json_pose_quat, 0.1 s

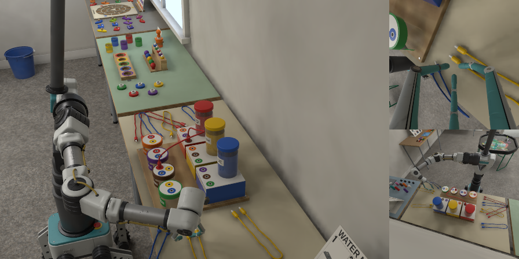R 409 -605 49, 1 44 -90, -1 -90 -44, 28, tips 0 -20 199, 18 10 199, -18 10 200. Base. Camera 163 -1726 1224, 22 81 -54, 96 -28 -3
{"arm": {"position": [0.409, -0.605, 0.049], "rotation": [0.226, -0.974, 0.008, -0.002], "gripper": 0.028, "thumb": [0.000, -0.020, 0.199], "index": [0.018, 0.010, 0.199], "middle": [-0.018, 0.010, 0.200]}, "base": [0.000, 0.000, 0.000]}

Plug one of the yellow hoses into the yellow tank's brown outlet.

{"arm": {"position": [0.409, -0.606, 0.045], "rotation": [0.225, -0.974, 0.008, -0.003], "thumb": [0.000, -0.021, 0.200], "index": [0.018, 0.010, 0.200]}}
